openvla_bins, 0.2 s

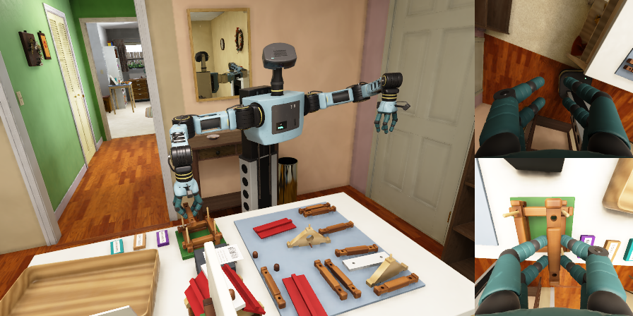R -176 197 1013, 5 93 36, -93 17 -31, 13, tips 18 -14 129, 19 15 131, -19 15 131, -19 -14 131. L 691 -136 1300, 6 93 36, -80 25 -54, 27, tips 19 22 131, 19 -22 131, -19 -22 131, -19 22 131. Base. Camera 674, -5 -93 -36

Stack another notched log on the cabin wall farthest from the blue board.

120 131 127 128 128 128 0 128 128 128 128 128 128 128 128 128 128 128 128 128 128 128 128 128 128 61 128 128 128 128 128 128 128 128 128 128 128 128 128 128 128
